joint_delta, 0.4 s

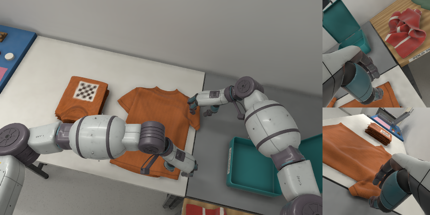R joints -40 114 70 79 137 -67 -73, 776 -452 55, 2 8 -100, 28 96 8, 32, tips 21 32 153, 30 84 155, 6 84 154. L joints 116 4 -80 101 87 -64 -9, 522 -339 55, 0 -1 -100, 23 97 -1, 28, tips 21 -34 153, 30 -82 154, 6 -83 154. Torso joints 271. Base. Camera 295 -201 986, 47 -8 -88, -3 -100 7

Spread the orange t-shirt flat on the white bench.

R496500499499501503497500t500500500i500499500m500500500 L497501498501496503499499t500500500i500500500m500500499
